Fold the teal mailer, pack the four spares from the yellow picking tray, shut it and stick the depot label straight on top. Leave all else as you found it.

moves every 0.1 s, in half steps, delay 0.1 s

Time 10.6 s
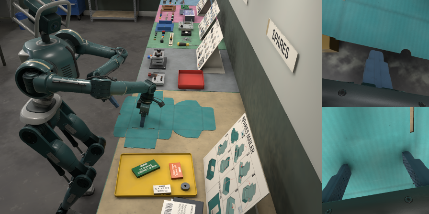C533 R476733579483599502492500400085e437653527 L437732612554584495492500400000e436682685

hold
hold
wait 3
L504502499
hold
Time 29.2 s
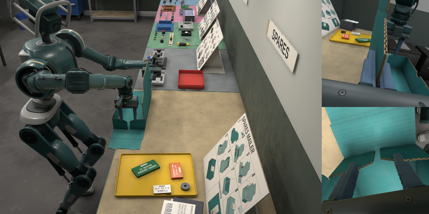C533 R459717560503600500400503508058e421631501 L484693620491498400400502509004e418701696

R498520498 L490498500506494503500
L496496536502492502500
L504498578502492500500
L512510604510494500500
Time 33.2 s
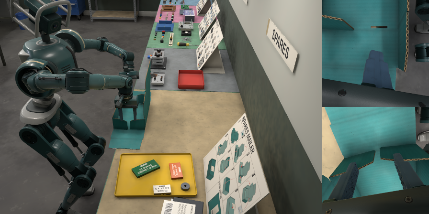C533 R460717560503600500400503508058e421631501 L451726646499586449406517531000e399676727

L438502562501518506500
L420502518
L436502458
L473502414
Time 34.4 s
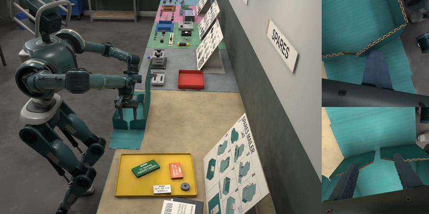C533 R460717560504600500400504508058e421631501 L456726629492587451421524556000e412685716

L482502430505522483500
L466502437505520485500
L457502454504512491500
L456502472503504494500
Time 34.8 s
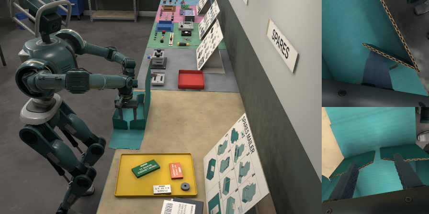C533 R460717560504600500400503508058e421631501 L451726615496590456434531568000e420689706

L470502485502500498500
L487500494
L512482502
L533460510504500501500
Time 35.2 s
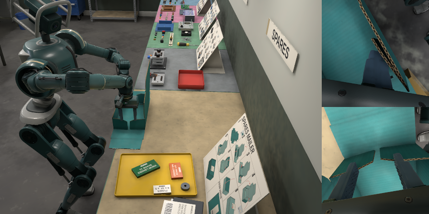C533 R460717560503600501400503507058e421631501 L447725612497590457434531569000e421689704

L539434523512500500500
L530422538516500499520
L514442572505496493500
L496478603490494488500
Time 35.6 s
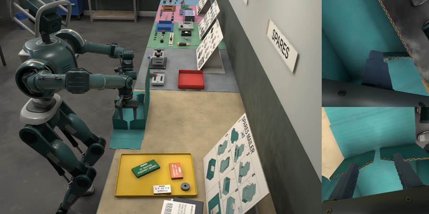C533 R460717560503600501400503507058e421631501 L453711622500593463434527570006e423681707

R496520497498500502500 L487504618483500483500
L489518618485510479500
L492534612490524476500
L493548608495534473500
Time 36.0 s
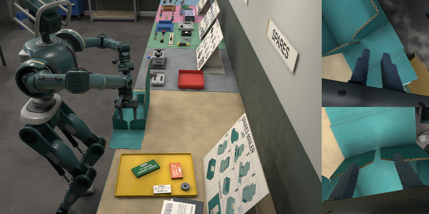C533 R460717560504600500400504507058e421631501 L450712644510588454442543569020e403674726

L495560607499542471500
L496564603503546470500
L499556587505542472500
L499542565503532480500
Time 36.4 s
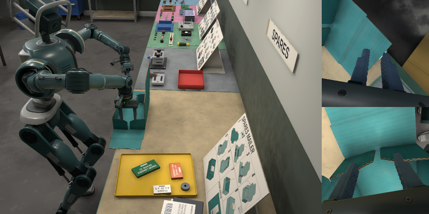C533 R460717560504600500400504507058e421631501 L448726668514585449479553582020e381657736

L500524536502518488500
L500510512501508496500
hold
hold
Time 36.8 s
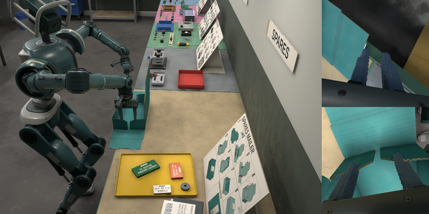C533 R460717560504600500400504507058e421631501 L448729673514584448489553584020e380655736

hold
hold
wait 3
L495546495498498500500
L492584488496496499500
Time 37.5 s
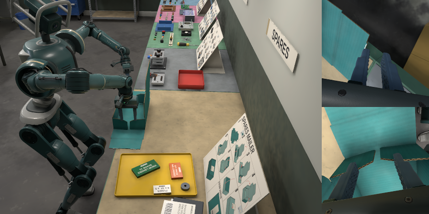C533 R460717560504600500400504507058e421631501 L448730673514584448489553584020e380656736

L493564472
L496516457
L501470462504500499500
L507440475507498497500
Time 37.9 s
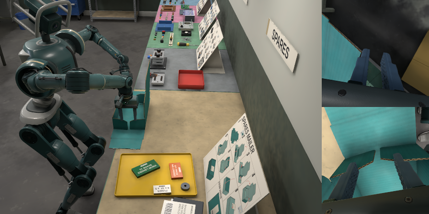C533 R460717560504600500400504507058e421631501 L446740667515584448488554583018e382662735

L524424470503498492500
L542422461500498486500
L559424452501502482500
L571424444502506480500e554542481
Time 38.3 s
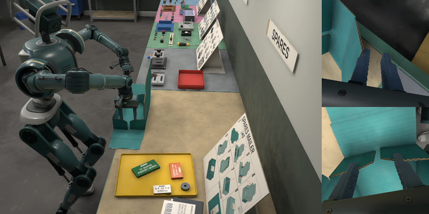C533 R460717560504600500400504508058e421631501 L454722660523584451493552585019e385663734

L571434433503510480500e570546474
L564442426505512483506e580550463
L546458425504506489500
L532472424501500492515
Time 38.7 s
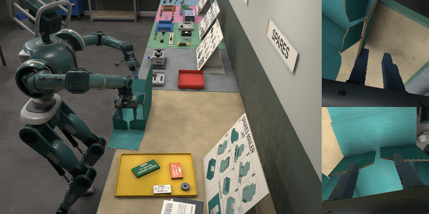C533 R460717560504600500400504508058e421631501 L466710647529582451504550587025e397670729

L517488430499498494500
L505498436499498496518
L499502437499496496500
L499506439499494494517
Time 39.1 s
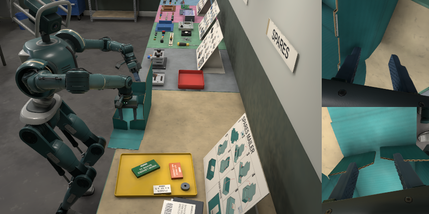C533 R460717560504600500400504507058e421631501 L469708630534581452505550587052e411679719

L499518449499496492500
L500530464499496492508
L501538472501496492500
L500538476508496491496
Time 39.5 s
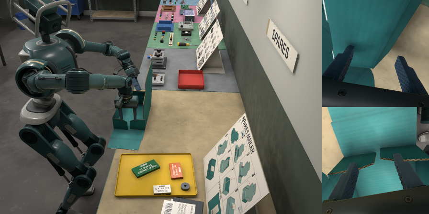C533 R460717560504600500400504507058e421631501 L468712623540579453505549587068e414683715

L499538482518496491500
L500540490526496492496
L501536496534498492500
L502534502542498493490
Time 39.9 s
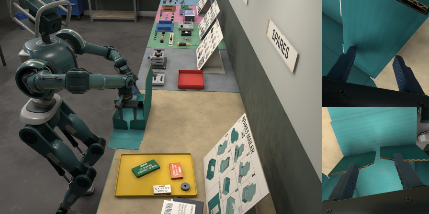C533 R460717560504600500400504507058e421631501 L468720619548582469506533594060e420689706

L501532506543498496500
L502532511541500499485
L501532514535500500500
L501528514529500499497
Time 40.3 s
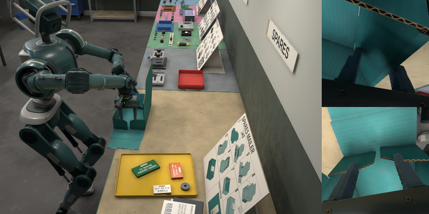C533 R460717560504600500400504507058e421631501 L468726621550586493506504600037e426689697

L503528509518500501500
L506526503506500501495
L505520505498500502500
L503510507494500501465
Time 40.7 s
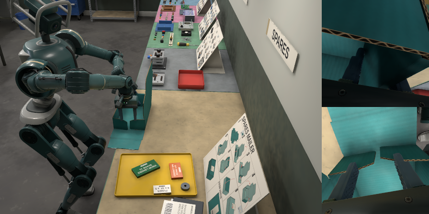C533 R460717560504600500400504507058e421631501 L468730622550586500506497600035e427690695

L503502509
L503498517
L503496517
L502496511
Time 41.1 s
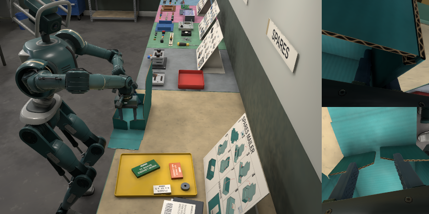C533 R460717560504600500400504507058e421631501 L468730624550586496507501600010e425689699

L503496507
hold
L503498507
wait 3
L505516507500494502507
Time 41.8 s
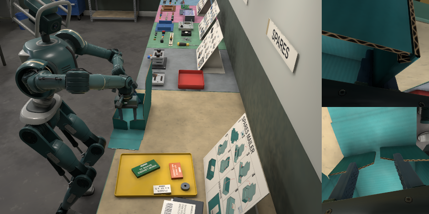C533 R460717560504600500400504507058e421631501 L468730624550586496508500600009e425689699

R496516499 L505532507
R496498497 L503536507502496502507
R494474497502496502497 L503538509
R486448487511474498500 L503534509502496500507
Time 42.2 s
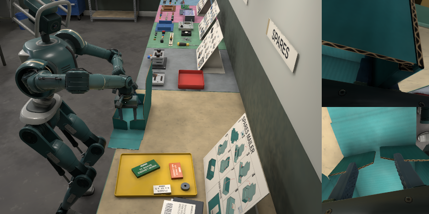C533 R459716559503600500400503507060e420631500 L468732624550587496507501600011e425690699

R478442478517454495500 L505532507502496498500
R483462481513464496497
hold
R504500503500498500497 L505530507
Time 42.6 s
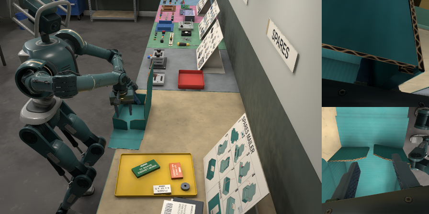C533 R455706555505599510402507484053e412630491 L468733624549587496507500600010e425690699

hold
R502502500500502500497
hold
R504502501500500502497
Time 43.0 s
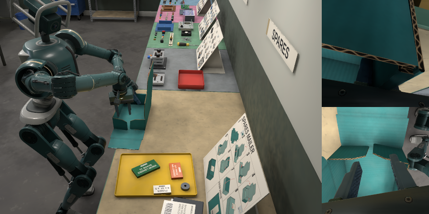C533 R455706556506599510402507484047e412630491 L468733624549587496507500600010e425690699

R504502501
R504502501500500500497
R502502500500500500500
R501502496500496500479 L505530507501498496490
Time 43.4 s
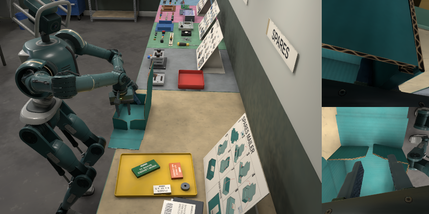C533 R455706556505599510402507484041e412630491 L468733624549587496507500600010e425690699

R494506477505476493500
R484512451513454484500e432524437
R472524430516438478500 L505530507503496496500
R465534421515432472500
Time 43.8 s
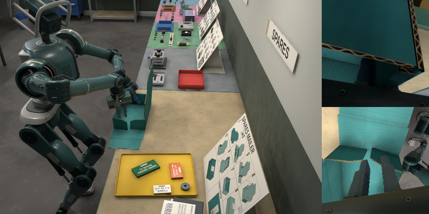C533 R453707550509598516406514467020e405633484 L468733624549587496507501600010e425690699

R462548418515434470500
R459556420516440468500
R461558424514446468500
R460558426512448470500
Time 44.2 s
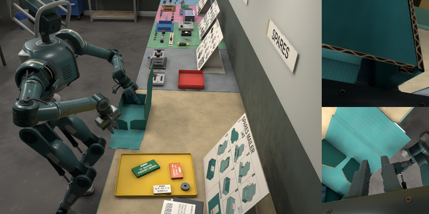C533 R444716532519592534437538432020e377648469 L468733624549587496507501600010e425690699

R467550435508456475500
R474538451507466481500
R486522473504480489500
hold
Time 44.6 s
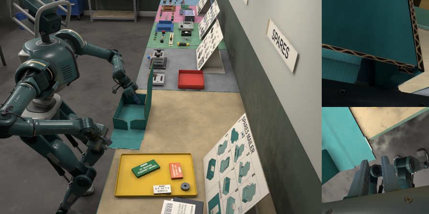C533 R436727518524585548470553421020e357656467 L468733624549587496507501600010e425690699

hold
R504502501
R504506501
R508540501500498502500
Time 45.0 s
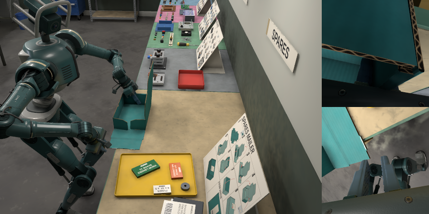C533 R436728517524584549474554420020e356656467 L468733624549587496507500600010e425690699

R513576504502496502500
R514562523
R511522543e532506502 Le491510503
R507476540496500499500
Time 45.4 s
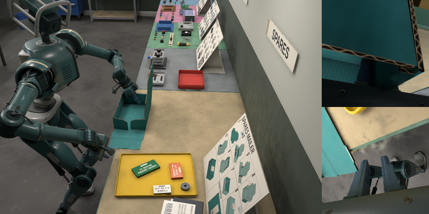C533 R438739519522584550475554420020e366655467 L468733624549587496507500600010e425690699

R508444526494502499500
R527424529495502493500
R549422535496500487500
R569426537495498483500
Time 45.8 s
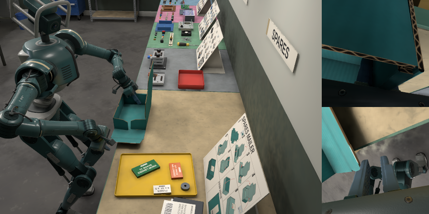C533 R441727525526585546475552418019e366655467 L468733624549587497506500600009e425690699

R582428543495494481500
R584432554493490481500
R576442562493488482507
R561458568494494487500e577476522
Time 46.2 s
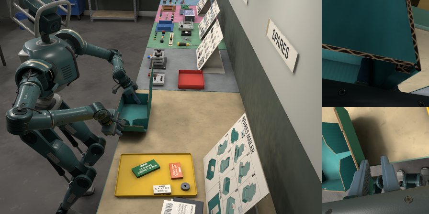C533 R457712536535583544487551415020e380652470 L468733625549587497505500600009e425690699

R549472570497500491514e573478525
R529486564e557484522
R518498560501502496518e547490521
R512504561499504494500
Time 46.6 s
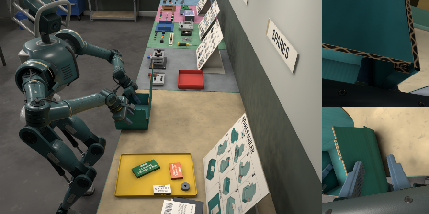C533 R465706548538582543491549413038e391648473 L468733625549587498505500600009e425690699

R511508563499506494517
R509518552499506492500
R508530536499504492508
R506538525497504493500
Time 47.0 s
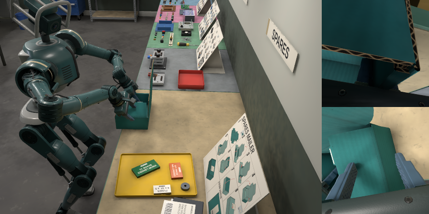C533 R467708561545579540491549413067e402648479 L468733625549587497505501600009e425690699

R504540523493504495496
R503540519483504495500
R502538513474504495493
R501536504464502498500
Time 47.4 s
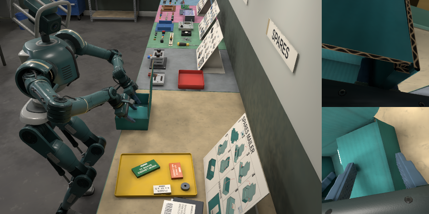C533 R467716566550580532491542410061e410652484 L468733625549587498505500600009e425690699

R503534496457500501489
R503532492457500502500
R502532488461500503485e547490555
R500532486465500504500e540490550
